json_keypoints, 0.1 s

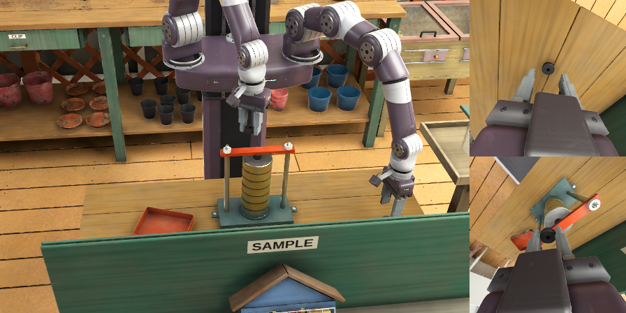R 380 -20 298, 0 1 -100, 50 87 1, 30. L 483 393 61, 1 0 -100, 98 18 1, 50. Base. Camera 1605 -217 1168, -78 10 -62, 11 99 2
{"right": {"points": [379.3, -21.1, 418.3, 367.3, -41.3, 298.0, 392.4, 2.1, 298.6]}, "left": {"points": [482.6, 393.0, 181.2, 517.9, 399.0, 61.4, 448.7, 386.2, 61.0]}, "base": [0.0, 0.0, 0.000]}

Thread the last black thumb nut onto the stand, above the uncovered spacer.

{"right": {"points": [392.2, -65.9, 414.5, 385.2, -84.8, 294.5, 400.5, -47.0, 294.6]}, "left": {"points": [482.6, 393.1, 181.0, 518.0, 399.1, 61.2, 448.8, 386.4, 60.8]}}
